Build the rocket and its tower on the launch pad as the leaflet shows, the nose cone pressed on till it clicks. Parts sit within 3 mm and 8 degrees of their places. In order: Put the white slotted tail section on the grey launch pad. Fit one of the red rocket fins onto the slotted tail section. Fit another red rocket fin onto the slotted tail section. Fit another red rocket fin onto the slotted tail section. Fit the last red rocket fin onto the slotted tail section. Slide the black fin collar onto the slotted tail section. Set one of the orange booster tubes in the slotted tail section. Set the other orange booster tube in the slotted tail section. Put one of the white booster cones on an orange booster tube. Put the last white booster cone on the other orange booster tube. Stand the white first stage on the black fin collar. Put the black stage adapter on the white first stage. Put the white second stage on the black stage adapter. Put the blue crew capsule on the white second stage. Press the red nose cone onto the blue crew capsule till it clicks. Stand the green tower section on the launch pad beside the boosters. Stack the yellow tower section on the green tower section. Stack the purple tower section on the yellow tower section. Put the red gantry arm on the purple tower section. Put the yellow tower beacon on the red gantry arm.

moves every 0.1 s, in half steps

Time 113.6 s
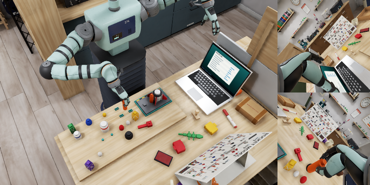C553 R477753426502600497563496422017t513523604i518554605m503551605e384709443 L590704511500600500443500582081t513510603i518411604m503410605e581688599

R591450580500492500500
R592456582501492498500
R594466583501492498500
R596478583500494500500
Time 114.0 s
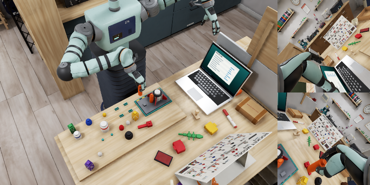C553 R498745444503600497567496426017t513523604i518554605m503551605e407706437 L590704511500600500443500582081t513510603i518411604m503410605e581689599

R596492583500494500500
R596508583501492498500
R589532579501492498500
R581558572501492498500
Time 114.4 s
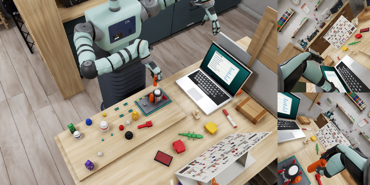C553 R519749462502600497571496430017t513523604i518554605m503551605e435705439 L590704511500600500443500582081t513510603i518411604m503410605e581689599

R566582559501494498500
R547602544501494498500
R531610530501494496500
R516610517
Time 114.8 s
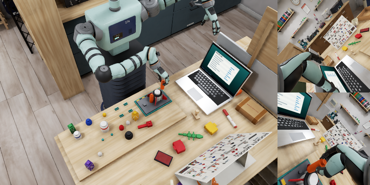C553 R530772471502600497574496432017t513523604i518554605m503551605e449720445 L590704511500600500443500582081t513510603i518411604m503410605e581689599

R506590508501498498500
R499562504
R496538501
R497514497i500496499m500499500
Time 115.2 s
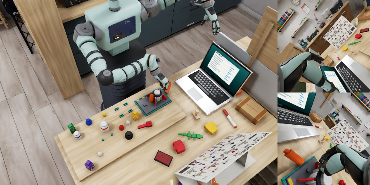C553 R531784472503600497574496433001t514534601i518546603m503548604e450730448 L590704511500600500443500582081t513510603i518411604m503410605e581689599

Rt500503500i500497500
Rt499492503i500507502m500503501
Rt499496502i500504502m500502501
Rt499494502i500505502m500503501
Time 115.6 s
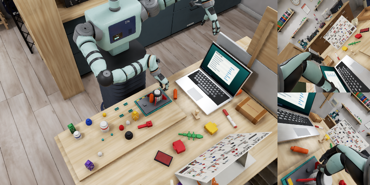C553 R531784472503600497574496433008t513530603i518550605m503549605e450731448 L590704511500600500443500582081t513510603i518411604m503410605e581689599

hold
Rt500498501
hold
hold
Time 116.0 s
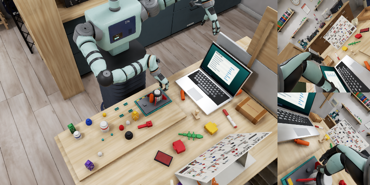C553 R531784472503600497574496433011t513527604i518551605m503551605e450731448 L590704511500600500443500582081t513510603i518411604m503410605e581689599

hold
hold
R504488501t500496500i500504500m500504500
R512482502498498501500t500490500i500510500m500510500
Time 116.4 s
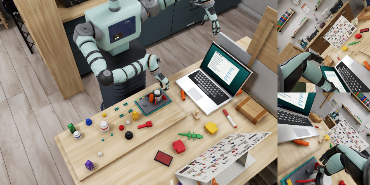C553 R532783472503600497574496433015t513526604i518553605m503553605e450730448 L590704511500600500443500582081t513510603i518411604m503410605e581689599

R530494503491486503500t500490500i500510500m500510500
R551510505481472507500
R559520505472464508500
R557524505469460507500
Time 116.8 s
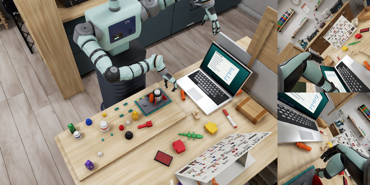C553 R543786472499598481587492452032t513517604i518562605m503561605e458730453 L590704511500600500443500582081t513510603i518411604m503410605e581689599

R555524506467460505500
R552526507468460501500
R548526506469458499500
R547526504470458497500e529504530
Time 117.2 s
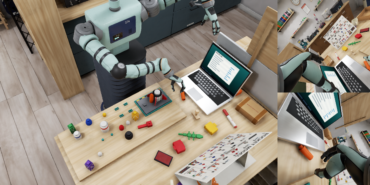C553 R555793473506591459598486483032t513517604i518562605m503561605e466731460 L590704511500600500443500582081t513510603i518411604m503410605e581689599

R545528503473464494500e526506531
R541528504477470493500
R530524503485478495500
R520518502491488495500
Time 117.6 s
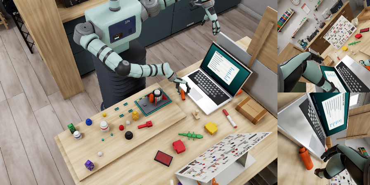C553 R564799473518584449598482505032t513517604i518562605m503561605e471733466 L590704511500600500443500582081t513510603i518411604m503410605e581688599

R508508502
hold
hold
hold
hold
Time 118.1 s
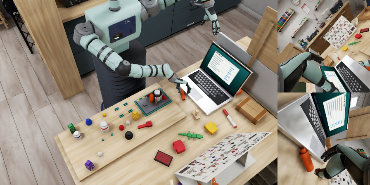C553 R565800473520583448598481506032t513517604i518562605m503561605e472734468 L590704511500600500443500582081t513510603i518411604m503410605e581688599

R496498499
hold
hold
R496496501
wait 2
R498508501
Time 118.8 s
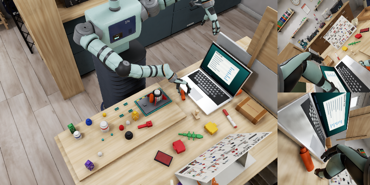C553 R565800473520583448598480506032t513517604i518562605m503561605e472735467 L590704511500600500443500582081t513510603i518411604m503410605e581688599

R498520501
R497526503
R496526501
R496522501
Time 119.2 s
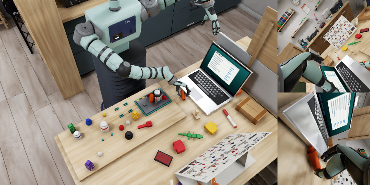C553 R565806473519583448598481506032t513517604i518562605m503561605e472739470 L590704511500600500443500582081t513510603i518411604m503410605e581688599

R498516501
R498510499
R498504501
R496500501
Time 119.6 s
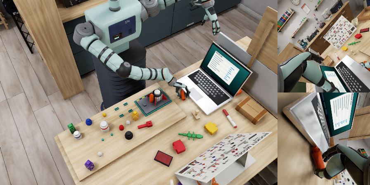C553 R565809473520583448598481506032t513517604i518562605m503561605e472741472 L590704511500600500443500582081t513510603i518411604m503410605e581688599

hold
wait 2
Rt500506500i500494500m500495500
Ri500489500m500490500
Ri500494500m500493500
